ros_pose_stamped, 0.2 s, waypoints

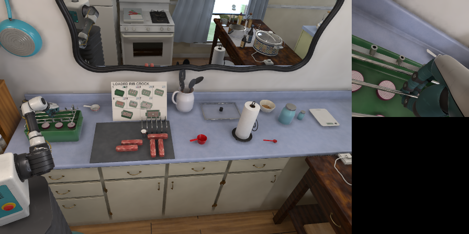R 640 -237 155, 1 4 -100, 82 -58 -1, 0, tips 15 42 124, 24 51 126, 7 52 124, -10 43 56, -22 42 51. Base. Camera -809 -356 1312, 64 -38 -66, -45 -89 7
pose: {position: {x: 0.6404, y: -0.2373, z: 0.1547}, orientation: {x: -0.888, y: -0.460, z: -0.015, w: 0.013}}
gripper: {position: 0.0000}
thumb: {thumb_x: 0.0151, thumb_y: 0.0424, thumb_z: 0.1237}
index: {index_x: 0.0241, index_y: 0.0512, index_z: 0.1256}
middle: {middle_x: 0.0067, middle_y: 0.0523, middle_z: 0.1238}
ring: {ring_x: -0.0103, ring_y: 0.0430, ring_z: 0.0559}
little: {little_x: -0.0222, little_y: 0.0422, little_z: 0.0508}
base: {forward: 0.0000, left: 0.0000, turn_left: 0.000}

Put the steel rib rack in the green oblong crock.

pose: {position: {x: 0.6402, y: -0.2377, z: 0.1348}, orientation: {x: -0.887, y: -0.462, z: -0.016, w: 0.016}}
thumb: {thumb_x: 0.0170, thumb_y: 0.0516, thumb_z: 0.1205}
index: {index_x: 0.0220, index_y: 0.0450, index_z: 0.1233}
middle: {middle_x: 0.0060, middle_y: 0.0486, middle_z: 0.1220}
ring: {ring_x: -0.0107, ring_y: 0.0425, ring_z: 0.0557}
little: {little_x: -0.0217, little_y: 0.0417, little_z: 0.0511}
base: {forward: -0.0001, left: -0.0002, turn_left: 0.000}
